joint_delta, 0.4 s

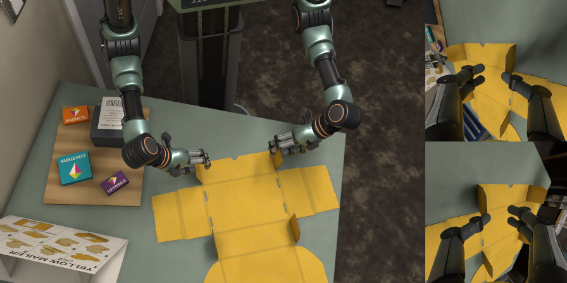R joints -10 6 100 43 -91 -93, 347 -131 94, -4 60 -80, -7 80 60, 28, tips 0 -18 142, 12 28 147, -12 28 147. L joints -10 4 100 41 -93 -94, 347 118 94, -5 -60 -80, 8 80 -60, 28, tips 0 17 142, 12 -28 147, -12 -28 147. Torso joints 882. Base. Camera 843 -203 1278, -43 10 -90, 20 98 1

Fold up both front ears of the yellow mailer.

R504424475453499479508t500491504i500500500m500500500 L502427477454505481510t500511504i500500501m500500501 B500500500
